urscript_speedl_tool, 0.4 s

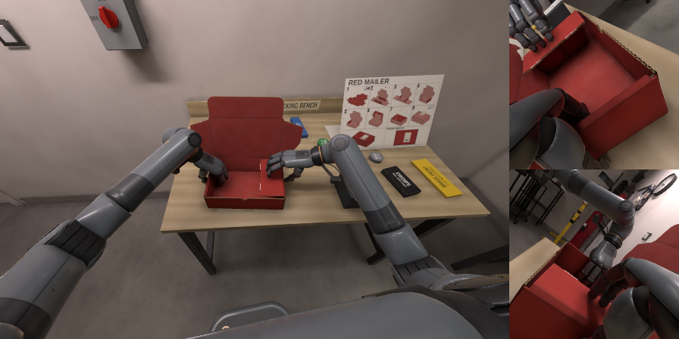R 86 535 422, -41 91 6, -90 -42 9, 52, tips 16 12 123, 27 81 125, 6 81 124, -16 81 121. L -159 597 440, -14 99 1, -99 -14 -3, 28, tips 16 -24 123, 26 -69 125, 6 -69 124, -15 -69 120. Base. Head -10 50. Camera 620, 0 76 65, 100 0 0

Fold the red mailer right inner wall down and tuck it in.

speedl(in_tool([-0.016, 0.005, 0.047, 0.58, -0.17, -0.06]), a=5) # right
rq_move(117) # right
set_thumb([0.000, 0.000, 0.000]) # right
set_index([0.000, 0.000, 0.000]) # right
set_middle([0.000, 0.000, 0.000]) # right
set_ring([0.000, 0.000, 0.000]) # right
speedl(in_tool([0.000, 0.000, 0.000, 0.00, 0.00, 0.00]), a=5) # left
rq_move(159) # left
set_thumb([0.000, 0.000, 0.000]) # left
set_index([0.000, 0.000, 0.000]) # left
set_middle([0.000, 0.000, 0.000]) # left
set_ring([0.000, 0.000, 0.000]) # left
set_base([0.000, 0.000, 0.000])
set_head([0.00, 0.00])
